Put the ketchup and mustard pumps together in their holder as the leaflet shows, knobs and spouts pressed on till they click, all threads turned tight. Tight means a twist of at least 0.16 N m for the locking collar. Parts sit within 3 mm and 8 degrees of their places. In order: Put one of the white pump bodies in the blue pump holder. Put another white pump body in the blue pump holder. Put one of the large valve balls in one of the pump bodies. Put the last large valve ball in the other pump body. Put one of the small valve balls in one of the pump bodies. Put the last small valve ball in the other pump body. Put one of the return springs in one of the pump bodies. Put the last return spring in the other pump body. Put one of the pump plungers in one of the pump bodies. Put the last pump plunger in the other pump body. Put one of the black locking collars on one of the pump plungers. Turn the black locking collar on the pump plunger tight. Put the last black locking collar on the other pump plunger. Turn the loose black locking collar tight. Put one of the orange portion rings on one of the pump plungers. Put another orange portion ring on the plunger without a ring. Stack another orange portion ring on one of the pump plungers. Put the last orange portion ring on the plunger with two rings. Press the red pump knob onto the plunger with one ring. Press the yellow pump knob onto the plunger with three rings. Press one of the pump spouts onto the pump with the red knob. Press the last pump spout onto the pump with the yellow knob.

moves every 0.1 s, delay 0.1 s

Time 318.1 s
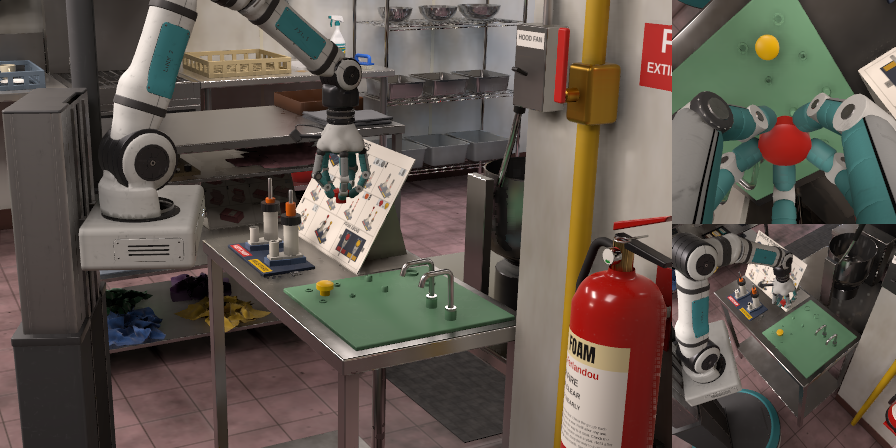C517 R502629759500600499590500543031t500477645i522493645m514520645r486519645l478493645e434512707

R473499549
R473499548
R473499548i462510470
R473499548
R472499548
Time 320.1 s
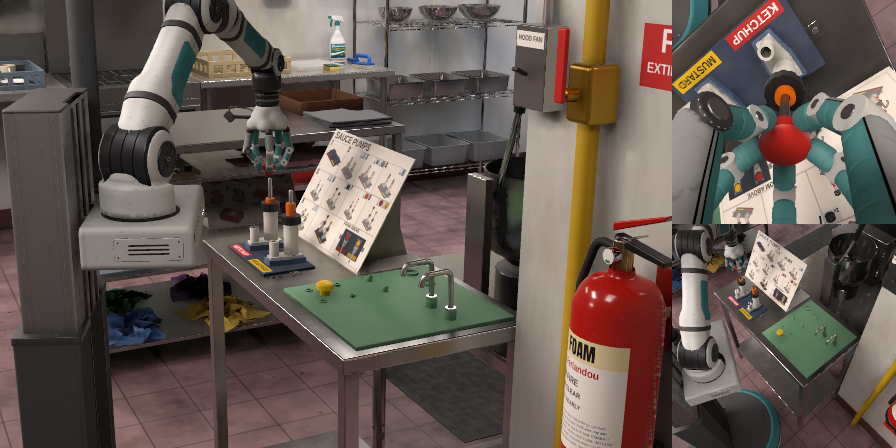C517 R461633837500600500590500543031t500477645i522493645m514519645r486519645l478493645e431532746

R501507498
R500506499
R499505499
R499505499
hold
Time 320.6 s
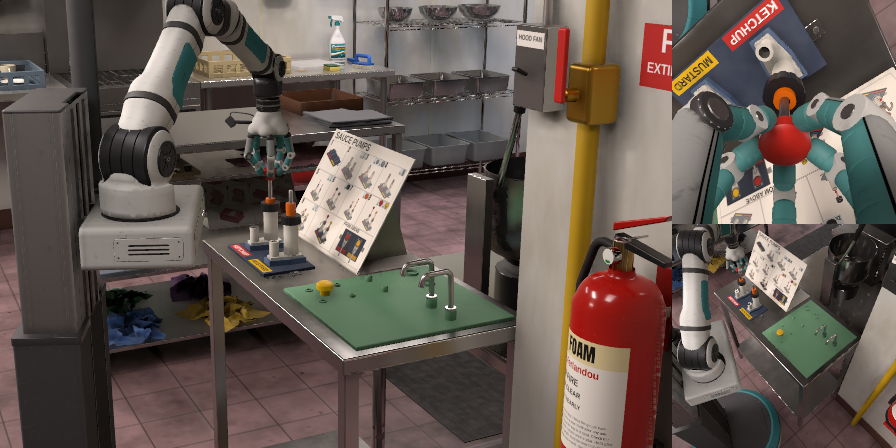C517 R461637836500600500590500543031t500477645i522493645m514519645r486519645l478493645e432534747

R500500498
hold
hold
R499502499
R499505499
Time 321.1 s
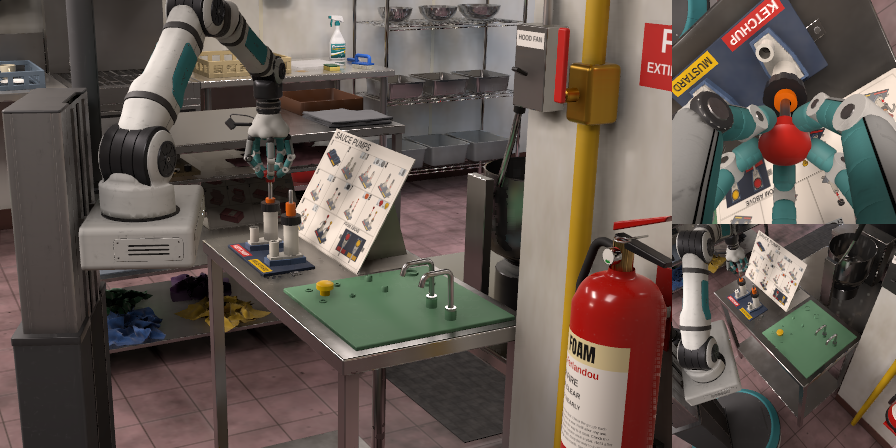C517 R462638836500600500590500543031t500477645i522493645m514519645r486519645l478493645e432534747

R499508499
R500511499
R500512499
Ri462512470
R499506498
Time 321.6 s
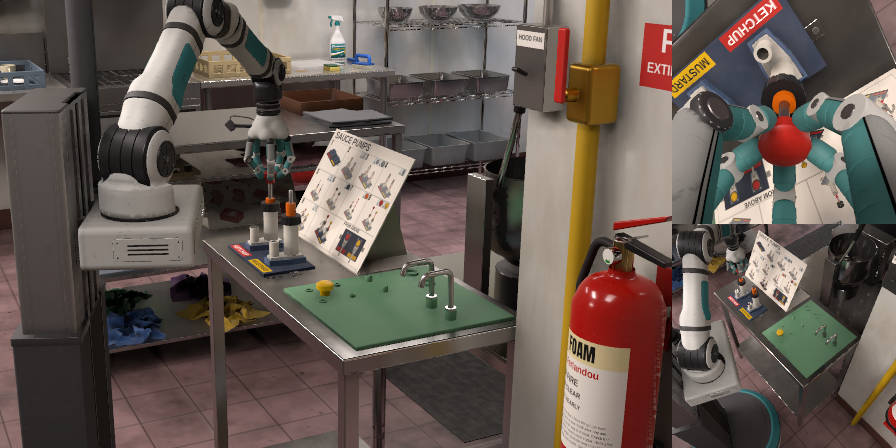C517 R461639837500600501590499543031t500477645i522493645m514519645r486519645l478493645e432534748

R500499498
R500491498
R500483498
R499482497
R499487498
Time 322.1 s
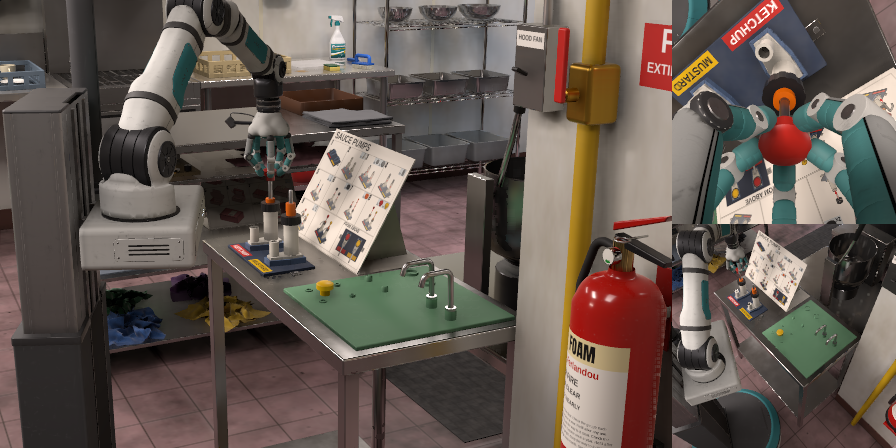C517 R462635837500600500590500543031t500477645i522493645m514519645r486519645l478493645e431532746

R499494499
hold
hold
hold
R500500498
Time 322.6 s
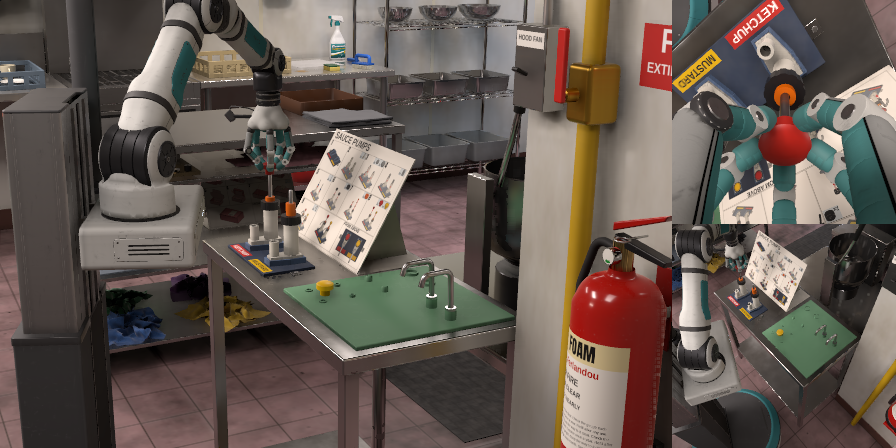C517 R461633836500600500590500543031t500477645i522493645m514519645r486519645l478493645e431532746

R500503498
R499509499
R499512499t500523486i469509479m481473479r519474479l531510479
R499510499t500508497i488503495m493490495r507490495l512504495
R500505499t500499500i500500501m500500501r500500501l500500501
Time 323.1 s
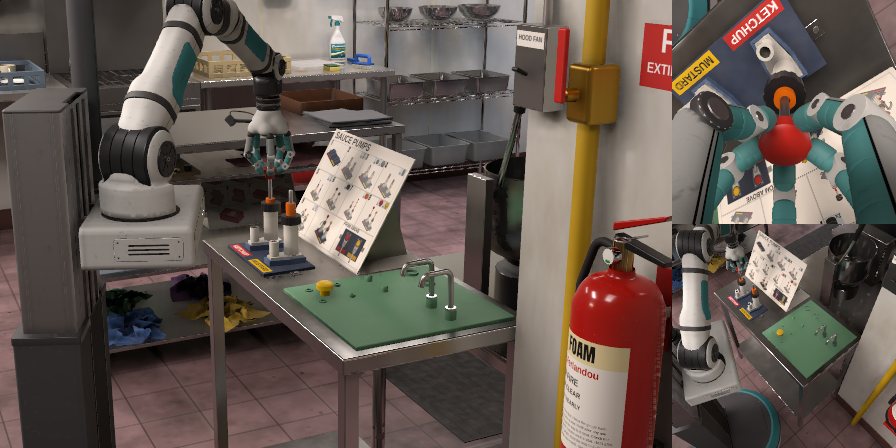C517 R461637836500600500590500543031t500477645i523493645m514520645r486519645l478493645e432534747

Ri501500500m500501500r500501500l500500499
Rt500500499m500500499r500500499l500500499
R499499498t500500499i500500499m500500499r500500499l500500499
Rt500498499i502499499m501501499r499501499l498499499
Rt500493500i506498500m504505500r496505500l493498500
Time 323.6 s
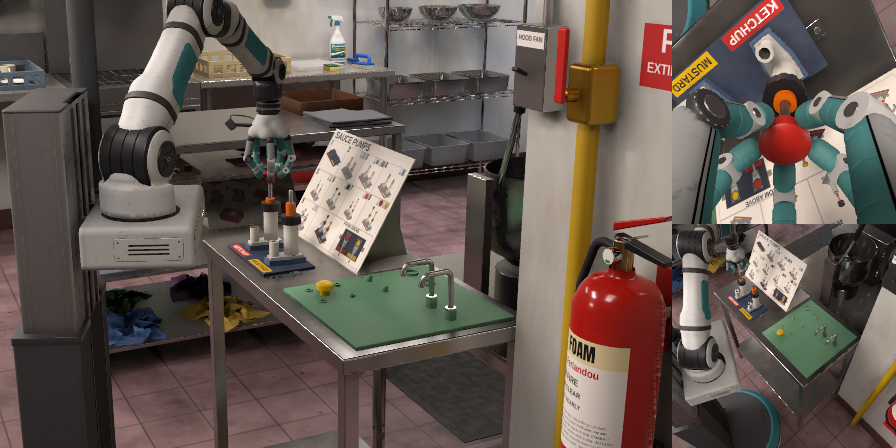C517 R461638836500600500590500543037t500474645i525492646m516522646r485522646l475492646e432534747

Rt500491501i508497500m505507500r495507500l492497500
Rt500494501i506498501m504505501r496505501
R500490499l497499501
R500477497
R506475482
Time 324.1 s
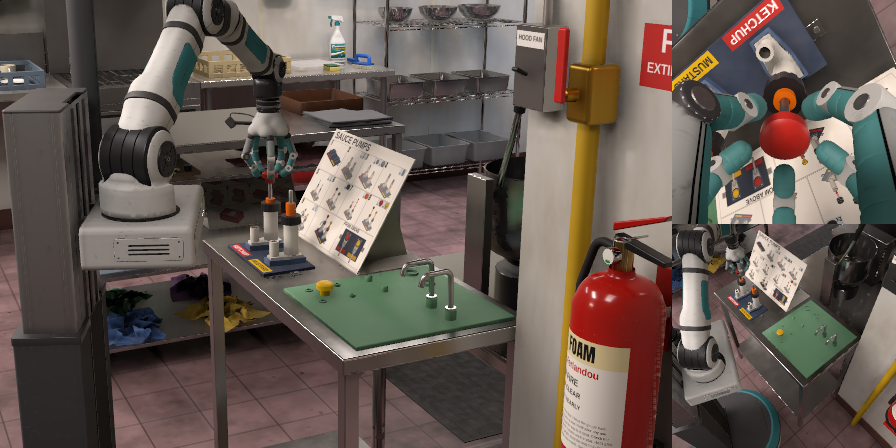C517 R462634836500600500590500543052t500466646i532490646m520528647r480527647l468490647e431532746

R514484463
R519492450
R521497446
R521500446
R521501446
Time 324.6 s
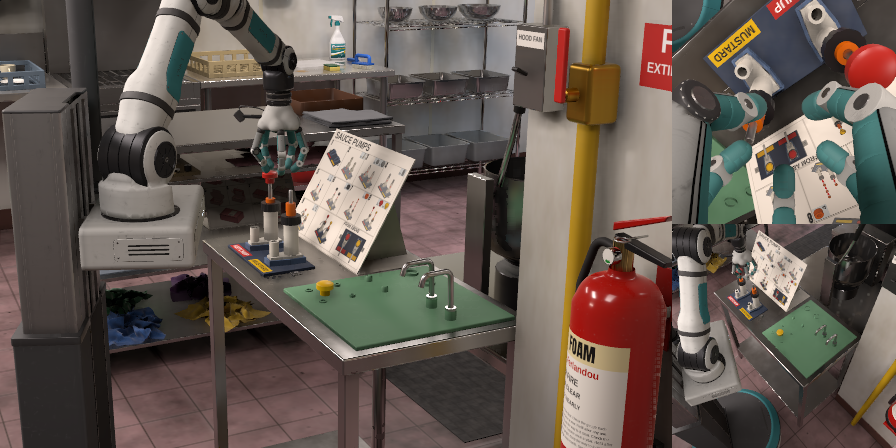C517 R471630812500600501590500543052t500466646i532490646m520528647r480527647l468490647e432520730

R520505446
R520510447
R520517449
R519522451
R518528454
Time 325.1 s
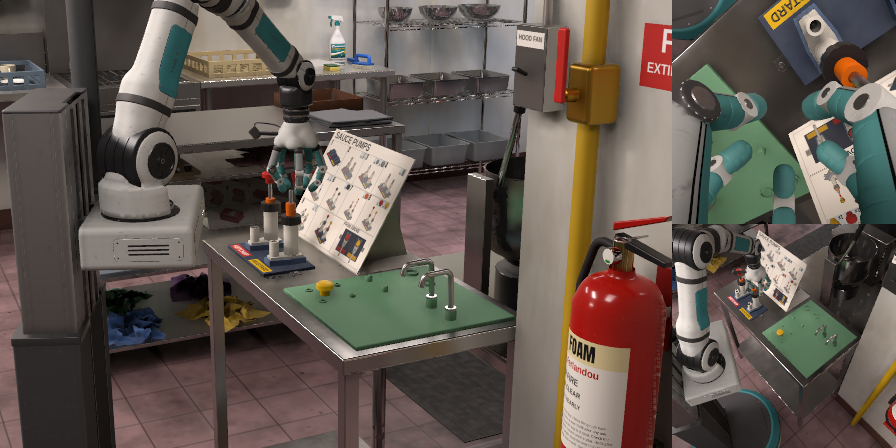C517 R482637785500600500590500543052t500466646i532490646m520528647r480527647l468490647e433515717

R517532456
R517533456
R516533456
R516534457
R516534458
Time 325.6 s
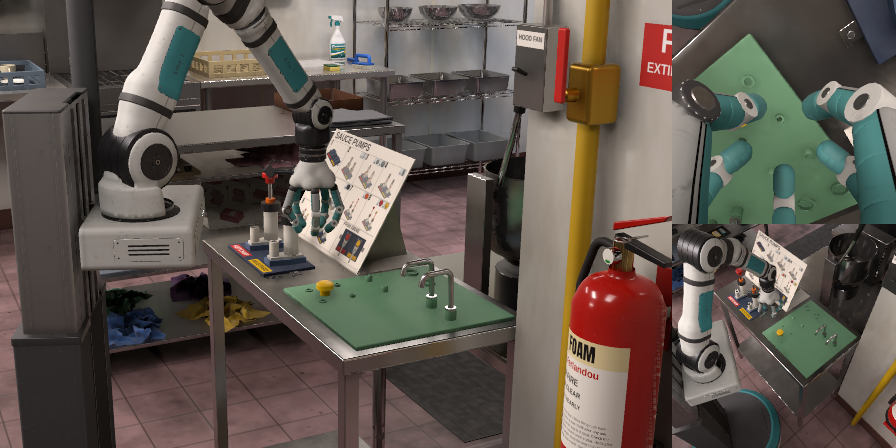C517 R492655762500600500590500543052t500466646i532490646m520528647r480527647l468490647e442517715

R514529462
R511522470
R506513482
R502505492
hold
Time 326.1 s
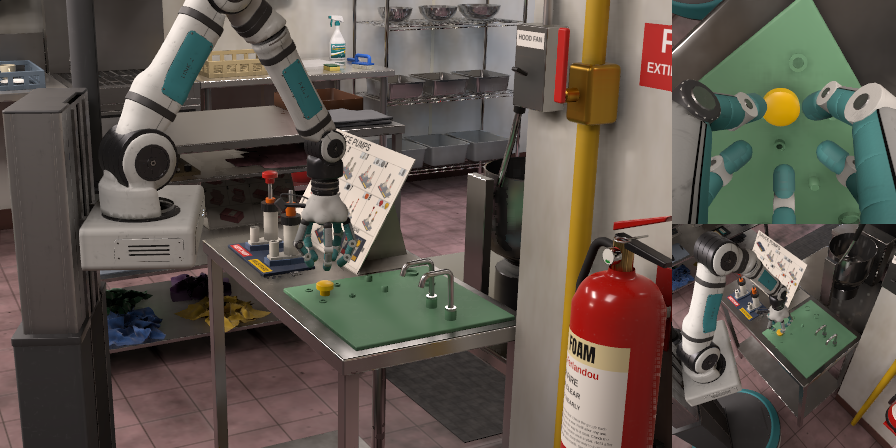C517 R497666749500600500590500543052t500466646i532490646m520528647r480527647l468490647e449520714

hold
R499508499
R499519498
R499525498
R499525498t500501500i498500500m499498500r501498500l502501500
